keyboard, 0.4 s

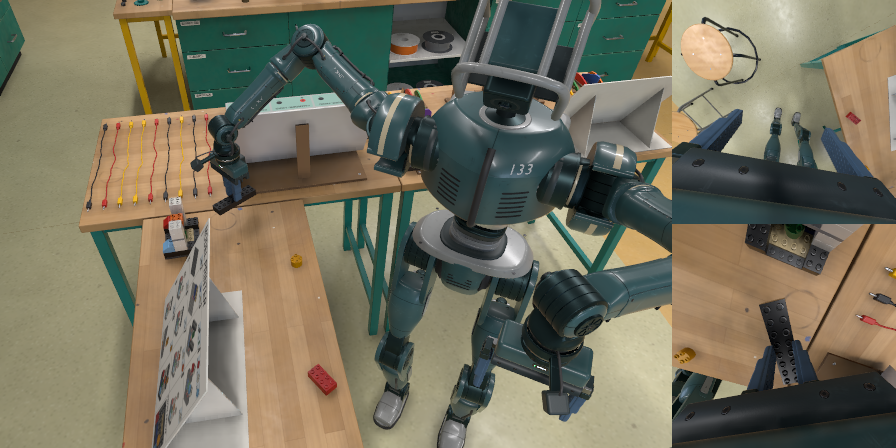R -277 929 1092, 0 100 0, -71 0 70, 25. L 270 673 359, 0 100 0, -90 0 43, 110. Base. Camera 1044, 1 69 72, 100 -1 0

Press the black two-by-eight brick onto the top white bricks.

R> a39 r27 s20 k1 q16 x24
